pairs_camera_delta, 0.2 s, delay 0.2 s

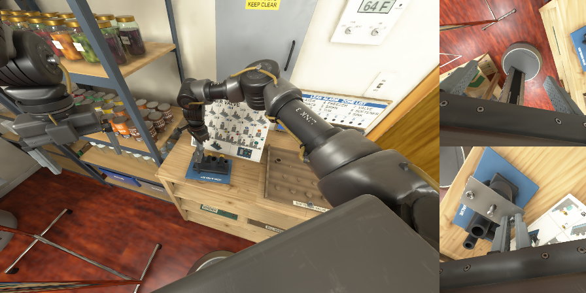R -98 0 720, 0 67 74, -63 -58 52, 9. L -316 27 355, -7 76 65, 82 -33 47, 110. Head -20 48. Camera 1514, 0 -67 -74

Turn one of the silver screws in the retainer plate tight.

R: position x=+0 y=-1 z=-1 rotation rx=+0.0 ry=+35.6 rz=+39.5 grip=-9 | L: position x=+0 y=+0 z=+0
